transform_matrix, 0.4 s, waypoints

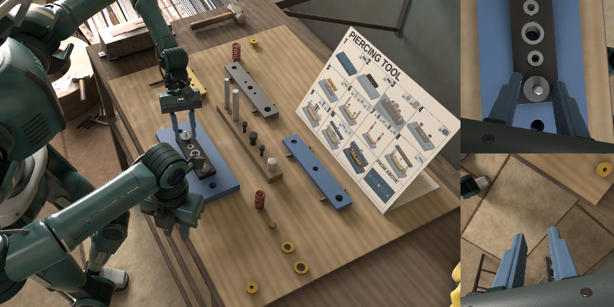R 464 -269 229, 1 -1 -100, 96 -26 1, 25. L 420 142 69, 14 -48 -87, -96 -27 -1, 35. Base. Camera 605 -768 1065, -4 65 -76, 100 6 -1
right matrix: 0.265 0.964 0.006 0.464 0.964 -0.265 -0.006 -0.269 -0.004 0.008 -1.000 0.229; gripper: 0.025
left matrix: 0.229 -0.964 0.138 0.420 -0.838 -0.267 -0.475 0.142 0.495 -0.007 -0.869 0.069; gripper: 0.035
base: 0.000 0.000 0.000

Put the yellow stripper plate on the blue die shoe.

right matrix: 0.265 0.964 0.006 0.463 0.964 -0.265 -0.006 -0.269 -0.004 0.008 -1.000 0.230
left matrix: 0.229 -0.964 0.138 0.420 -0.839 -0.267 -0.475 0.142 0.495 -0.007 -0.869 0.089; gripper: 0.064
